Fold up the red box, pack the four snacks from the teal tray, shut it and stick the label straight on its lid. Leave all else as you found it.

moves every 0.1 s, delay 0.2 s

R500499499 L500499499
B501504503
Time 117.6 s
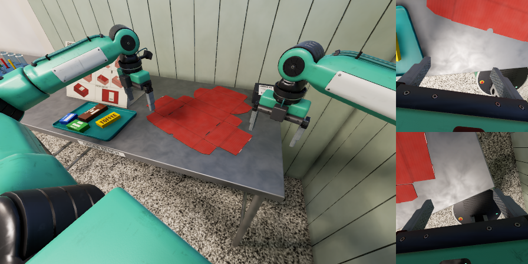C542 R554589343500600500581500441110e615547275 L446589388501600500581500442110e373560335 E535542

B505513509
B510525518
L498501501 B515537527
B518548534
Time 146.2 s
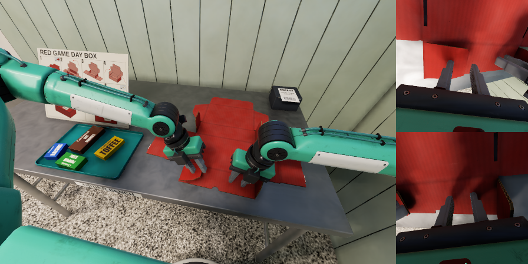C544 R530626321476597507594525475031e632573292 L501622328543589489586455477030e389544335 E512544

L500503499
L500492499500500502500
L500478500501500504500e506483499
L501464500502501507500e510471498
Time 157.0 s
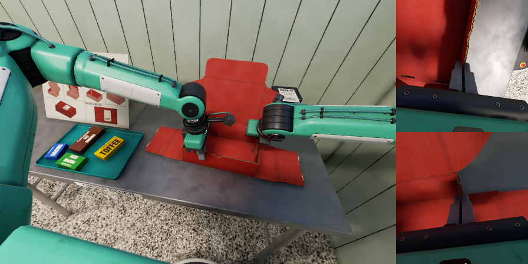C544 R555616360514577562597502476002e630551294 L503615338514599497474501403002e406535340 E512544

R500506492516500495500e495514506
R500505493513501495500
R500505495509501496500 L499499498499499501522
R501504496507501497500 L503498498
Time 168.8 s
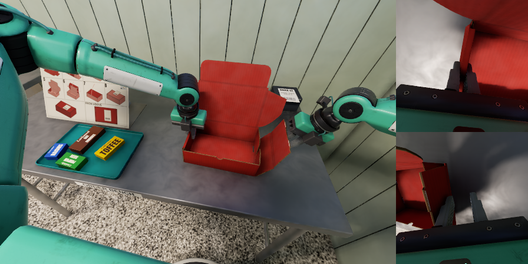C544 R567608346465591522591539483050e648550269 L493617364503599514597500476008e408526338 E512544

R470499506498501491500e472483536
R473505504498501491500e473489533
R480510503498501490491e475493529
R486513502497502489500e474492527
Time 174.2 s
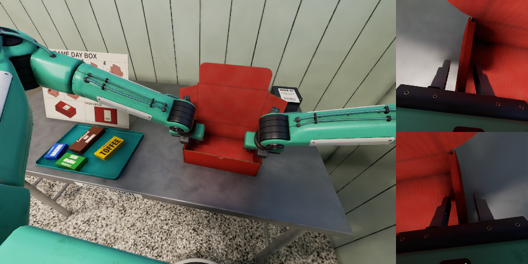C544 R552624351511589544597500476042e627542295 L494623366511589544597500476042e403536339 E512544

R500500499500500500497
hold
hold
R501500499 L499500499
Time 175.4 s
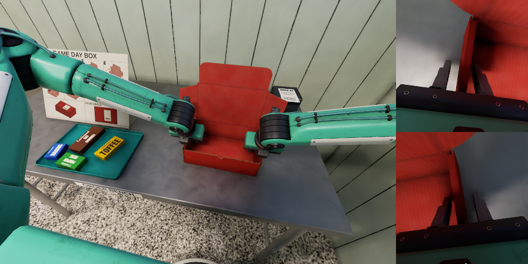C544 R553623350511589544597500476039e627541294 L493622365511589544597500476039e402535338 E512544

R498462481500500501500e505480487 L489458481496500501500
R510461486496499503500e515481476 L476460493487501501500
R524463494492499506500e524488467 L464466506477502501506
R537469504489499508500 L454473515473502500500
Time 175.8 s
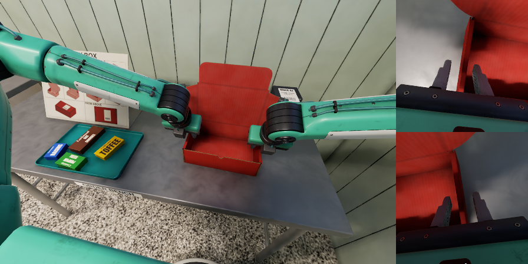C544 R553608344509590542597501476039e631533288 L487606360511592537597499475039e393527332 E512544

R544474510487499510504 L448479518474503500511
R548477512486499510500 L442487518481503501500
R548476512487499510500 L438493517488502502505e472513482
R547476512487498510500 L435500515495501503500e472512479
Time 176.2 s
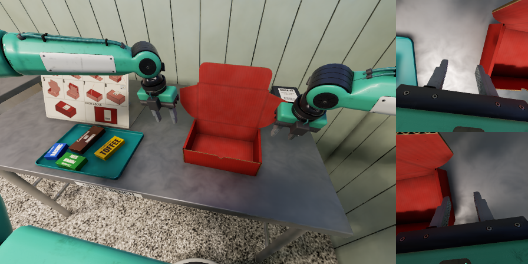C544 R573595348494597523597511477043e642534272 L463596367511599501596490473055e377532323 E512544

R544476511488498509500 L434503514499501504505e471514477
R535481508490499507500 L434505514501501504500e473515477
R525487506493499505500 L435505514501501504505e477513478
R513494503496500503500 L435505514501501504500e480514480
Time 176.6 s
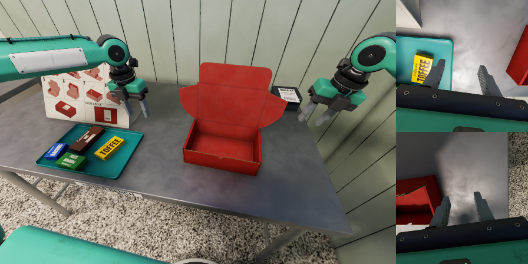C544 R589587352482598509595520477043e646537267 L439597373508600498595492471060e365538313 E512544

L435504514501501504505e482514481
L435504514502501504500e485512483
L437504513502501504500e488509485
L449502511501501503500
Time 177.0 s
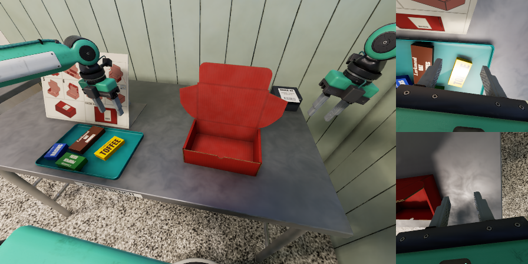C544 R592585353479598505595522476043e646537267 L412599380503600499595497470070e356544304 E512544

L463501508501501503500
L481501504
L494500501
R501499498
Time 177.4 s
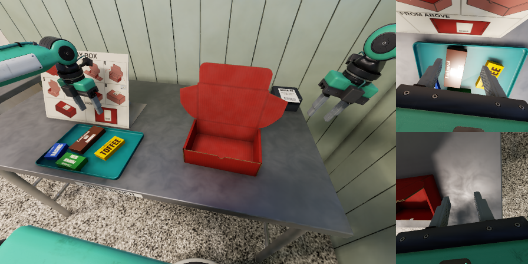C544 R592585353479598505595521476043e646537268 L395601383500600500595500468070e353547300 E512544

L501498499
hold
hold
L501498499
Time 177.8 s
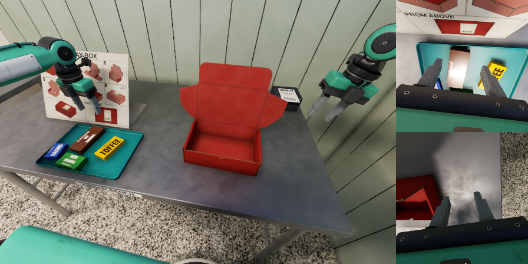C544 R592585352479598505595521476043e646537267 L395600383500600500595500468070e353546300 E512544

hold
L501498499
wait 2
B496501500
B483502500
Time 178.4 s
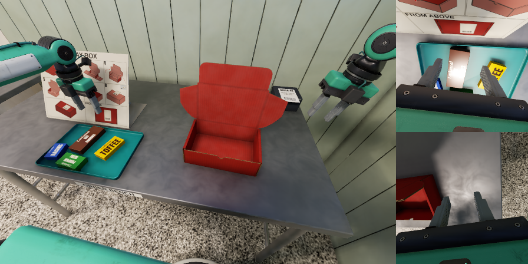C544 R592585352479598505595521476043e646537267 L395600384500600500595500468070e353546300 E512544

B467503501
B456504501
B454505501
B461505501
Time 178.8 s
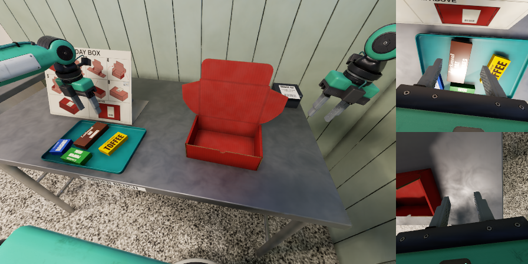C544 R592585352479598505595521476043e646537266 L395600383500600500595500468070e353546299 E512544

B477503501
hold
hold
hold
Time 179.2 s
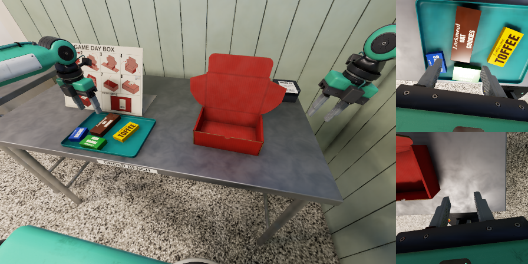C544 R592586353480598505595521476043e646537268 L396600384500600501595500468070e354546301 E512544

hold
hold
hold
hold
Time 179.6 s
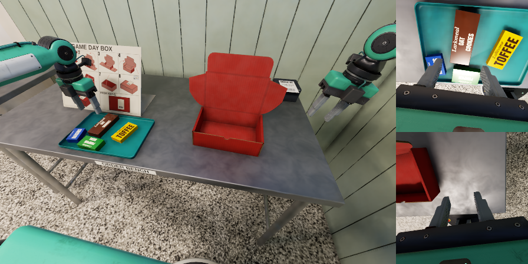C544 R592585352479598505595521476043e647537268 L395600383500600501595500468070e353546300 E512544

hold
hold
hold
L500509500
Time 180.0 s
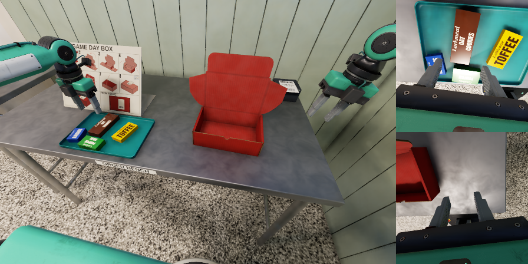C544 R592585352479598505595521476043e646537267 L395600384500600500595500468070e353546300 E512544

L501520502
L500532503
L500538503
L500538502
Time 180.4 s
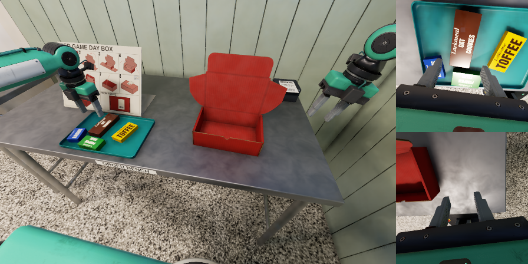C544 R592585352479598505595521476043e646537267 L396608385500600500595500468070e354548301 E512544

L501532501e504503507
L500526499
L500520499500500500497
L500512499
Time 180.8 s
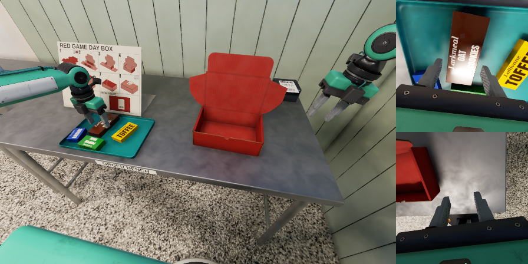C544 R592585352479598505595521476043e646537267 L396622386500600500595500468070e355550303 E512544

L500503499500500500497
hold
L501498499500500500497
hold
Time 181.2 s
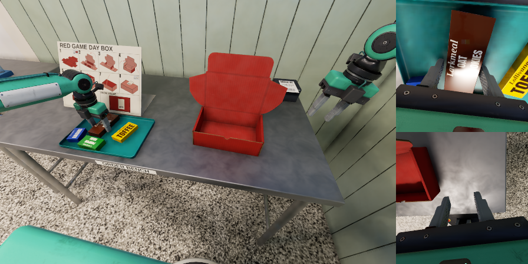C544 R592585352479598505595521476043e646537267 L396626386500600500595500469064e355551304 E512544

L500499499500500500497
hold
L500499499500500500497
hold
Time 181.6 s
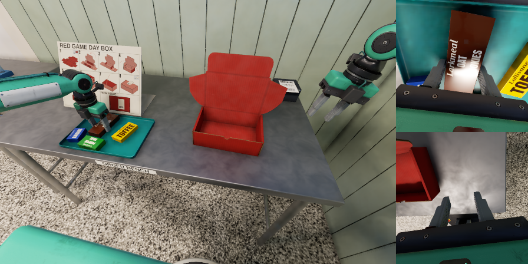C544 R592585352479598505595521476043e646537267 L396626386500600500595500469058e355551304 E512544

L501498499500500500497
hold
hold
L500498499501500500497
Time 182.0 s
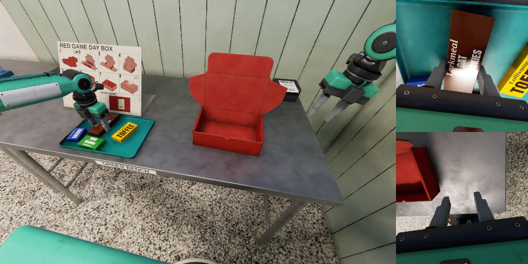C544 R592585352479598505595521476043e646537267 L396626386500600500595500469054e355551304 E512544

L500495499
L500484499
L501472499
L505459499
L512454498e504486503
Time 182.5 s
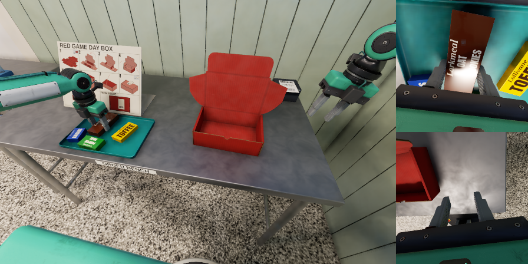C544 R592585352479598505595521476043e646537267 L396622385500600500595500469053e354550303 E512544

L530462497500499500500e510483511
L549475495e516484519
L560486495e521485525
L564491494500499500500e525485528
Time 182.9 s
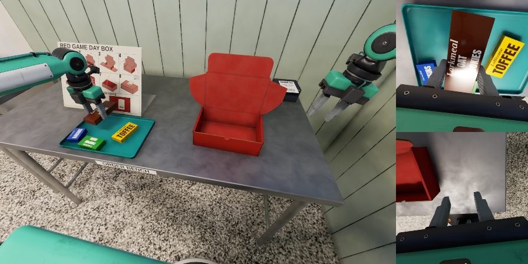C544 R592585353480598505595521476043e647537268 L404606385500600500595500469053e357545306 E512544

L564494493e528485529
L564494493e530486529
L564494494500499499500e534486530
L565496493e537487530
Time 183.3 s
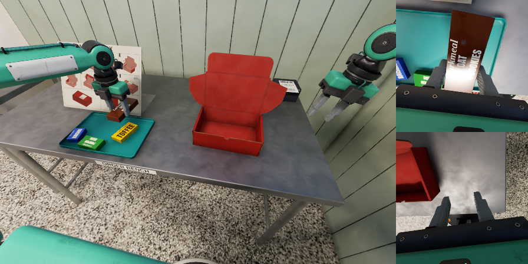C544 R592585352479598505595521476043e646537267 L431603382499600500595501470053e368538317 E512544

L564497493500499500500e541488530
L564497493e543490529
L564498494e546490527
L564499494500499499500e547493525
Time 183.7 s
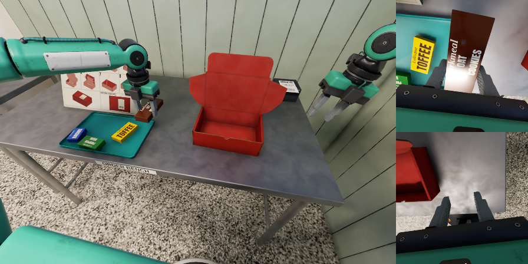C544 R592585352479598505595521476043e646537267 L458602380499600500596501472053e384533329 E512544

L564499494e549495523
L563499494501499499500e552496521
L563500493e555497519
L563500493500499500500e557499516
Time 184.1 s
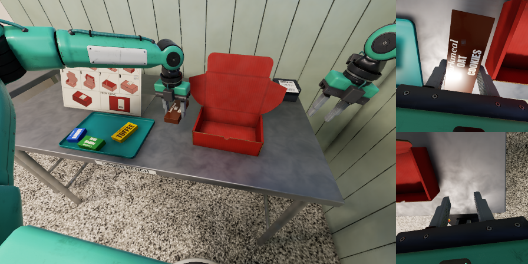C544 R592585352479598505595521476043e646537267 L485601377500600499596500473053e405530338 E512544

L563501494500499500500e558501513
L563501494e559504510
L563501494501499499500e559508508
L560501494e558508504
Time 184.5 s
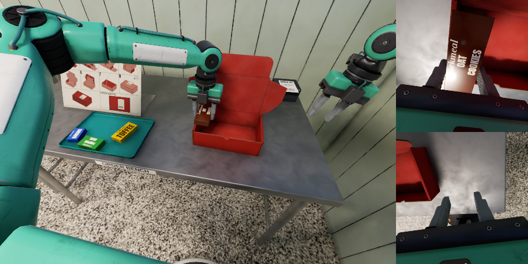C544 R592585352479598505595521476043e646537267 L512602374499600500597501474053e429529343 E512544

L549501495e548507501
L535500496e536506499
L517499498
hold
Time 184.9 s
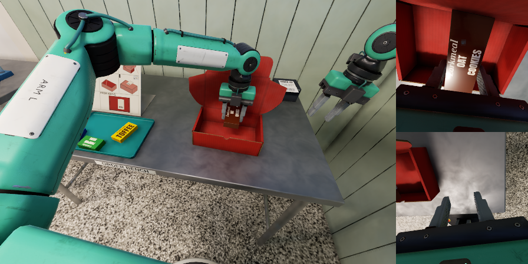C544 R592585352479598505595521476043e646537267 L537603372499600500597500475053e449532344 E512544

hold
hold
hold
hold
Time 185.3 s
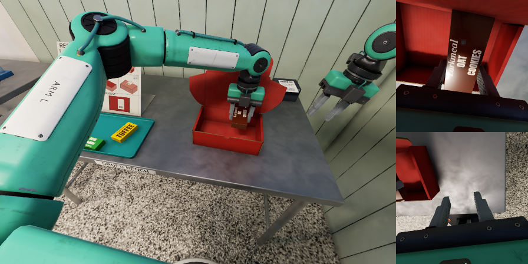C544 R592585352479598505595521476043e646537267 L538603372500600500597500475053e450532344 E512544

L498499500
hold
hold
L498499499500499500500
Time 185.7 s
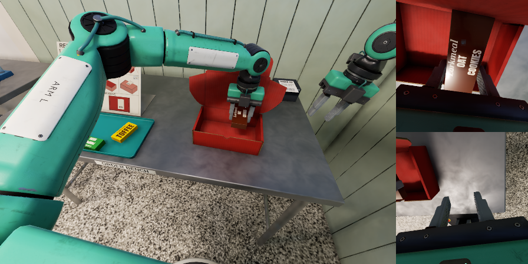C544 R592585352479598505595521476043e646537267 L538603372500600500597500475053e450532344 E512544

hold
hold
L500507500
L501517501
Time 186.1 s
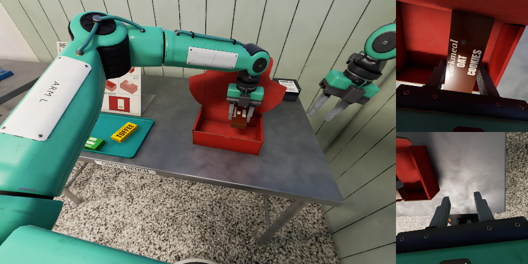C544 R592585352479598505595521476043e646537267 L538603372500600500597500476053e450532344 E512544

L501529502
L502536503
L502537503e509521504
L501532503e509518503
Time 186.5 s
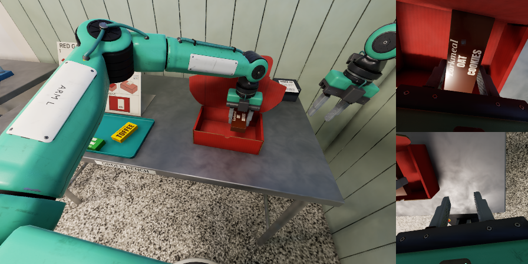C544 R592585352479598505595521476043e646537267 L538612373500600500597500476053e452538346 E512544

L500524501e506514502
L499516499500500500517
L499508499
hold
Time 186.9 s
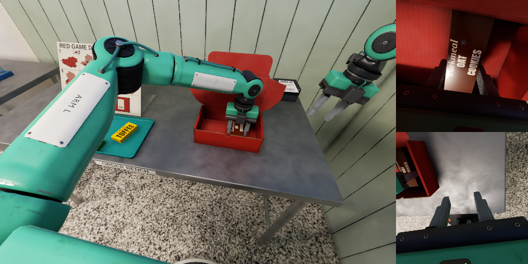C544 R592585352479598505595521476043e646537267 L539625374500600500597500476055e454544346 E512544

hold
hold
L499498500
L499496500
L499485499
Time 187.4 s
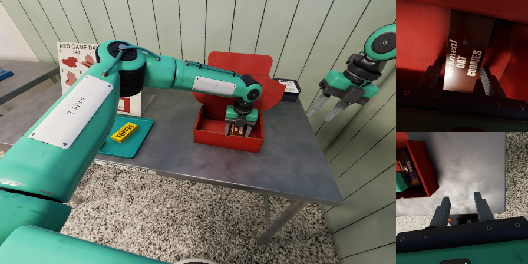C544 R592586352479598505595521476043e646537267 L539627374500600500597500476070e454545347 E512544

L498470499
L497453500e495477495
L492444499e491472494
L472455499500501500500e471476496
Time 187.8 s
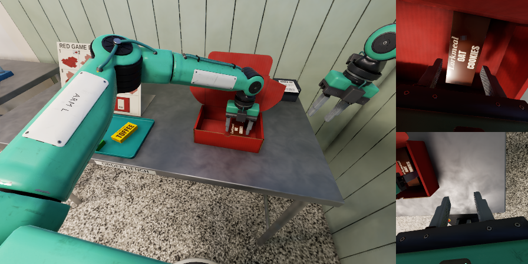C544 R592586352479598505595521476043e646537267 L539615374500600500597500476070e453539345 E512544

L449475499500502500500e451485499
L435489500500503500500e440491498
L432494499500504500500e439494495
L432497498499504500500e439498492
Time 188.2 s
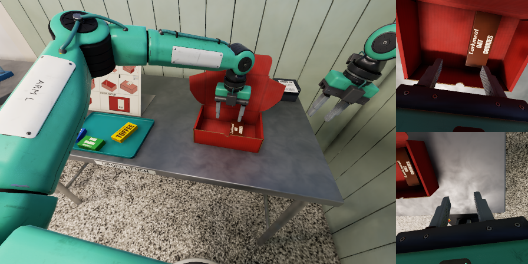C544 R592585352479598505595521476043e646537267 L518602374500600501596500472070e435530344 E512544

L433498498499503500500e440501489
L433499499500503500500e442504486
L432499499500504501500e443505482
L432499499500504501500e446506479
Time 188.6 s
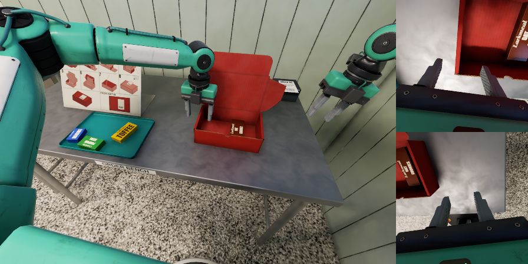C544 R592586352479598505595521476043e646537267 L494602374501600500595500468070e408530339 E512544

L433499498499503500500e447508476
L434499499499503500500e450510474
L433499499500503501500e453511472
L433499499500503501500e455514470
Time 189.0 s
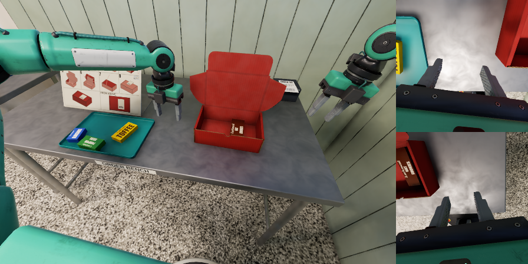C544 R592585352479598505595521476043e646537267 L466601375501600500593499463070e385532329 E512544

L434498499500504500500e458514468
L434499498500504500500e462515467
L437498498500503501500e467515468
L448498498500502501500e476513475
